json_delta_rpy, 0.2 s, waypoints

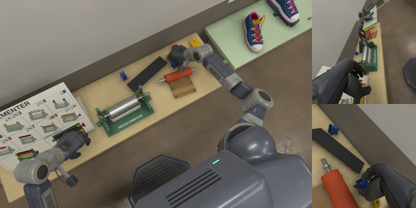R 575 -344 875, 0 0 -100, 95 30 0, 17, tips 16 31 124, 21 63 125, 4 62 125, -12 58 122, -27 59 109. L 362 221 1040, 0 0 -100, -51 86 0, 34, tips 15 -22 125, 21 -71 126, 4 -71 126, -12 -72 122, -27 -74 109. Base. Camera 140 46 1908, 26 -18 -95, -49 -87 2

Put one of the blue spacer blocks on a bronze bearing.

{"right": {"position": {"x": 0.0, "y": 0.1, "z": -0.3}, "grip": 0.02, "thumb": {"thumb_x": 0.7, "thumb_y": 16.0, "thumb_z": -5.3}, "index": {"index_x": 0.1, "index_y": -10.0, "index_z": -3.0}, "middle": {"middle_x": 0.1, "middle_y": -7.3, "middle_z": -1.8}, "ring": {"ring_x": 0.0, "ring_y": -2.2, "ring_z": -1.1}, "little": {"little_x": 0.2, "little_y": -0.9, "little_z": 0.0}}, "left": {"position": {"x": 0.1, "y": -0.3, "z": 0.0}, "rotation": {"roll": -0.1, "pitch": 0.0, "yaw": 0.0}, "thumb": {"thumb_x": 0.0, "thumb_y": -0.1, "thumb_z": 0.0}, "index": {"index_x": 0.0, "index_y": -0.1, "index_z": 0.0}, "middle": {"middle_x": 0.0, "middle_y": 0.5, "middle_z": 0.2}, "ring": {"ring_x": 0.0, "ring_y": -0.1, "ring_z": 0.2}, "little": {"little_x": 0.1, "little_y": -0.2, "little_z": 0.0}}}
